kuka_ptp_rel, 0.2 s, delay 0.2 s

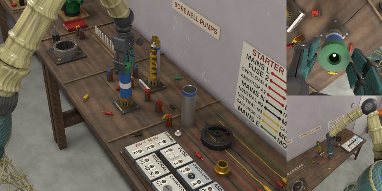R joints 148 13 13 114 -28 -41 101, 674 -194 224, -1 0 -100, -97 -26 1, 62. Torso joints 639. Base. Camera -387 -1409 1248, 56 58 -59, 72 -70 -1

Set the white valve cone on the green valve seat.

PTP_REL {A1 1.16, A2 0.97, A3 -0.70, A4 -0.58, A5 0.22, A6 -1.68, A7 -0.43}
SET_torso({t1 0.9})
